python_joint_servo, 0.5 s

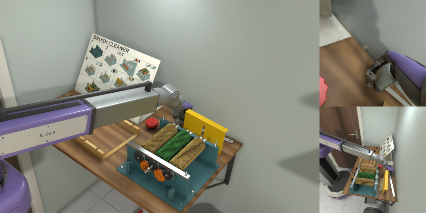R joints 9 77 268 7 -39 -22, 883 -105 15, 2 -12 -99, 99 13 0, 21, tips 15 29 122, 23 64 123, 6 65 123, -9 31 78, -18 32 70. Torso joints 688. Base. Camera -146 -721 955, 66 47 -59, 61 -79 5
arm.servo_j([0.153, 1.340, 0.268, 0.118, -0.687, -0.386])
arm.gripper.move(0.021)
arm.move_thumb(0.015, 0.029, 0.122)
arm.move_index(0.023, 0.064, 0.123)
arm.move_middle(0.006, 0.065, 0.123)
arm.move_ring(-0.009, 0.031, 0.078)
arm.move_little(-0.018, 0.032, 0.070)
torso.move(0.688)
base.move(0.000, 0.000, 0.000)

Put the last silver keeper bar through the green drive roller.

arm.servo_j([0.153, 1.339, 0.268, 0.119, -0.686, -0.386])
arm.gripper.move(0.000)
arm.move_thumb(0.017, 0.051, 0.114)
arm.move_index(0.023, 0.053, 0.121)
arm.move_middle(0.006, 0.054, 0.119)
arm.move_ring(-0.009, 0.030, 0.074)
arm.move_little(-0.017, 0.031, 0.066)
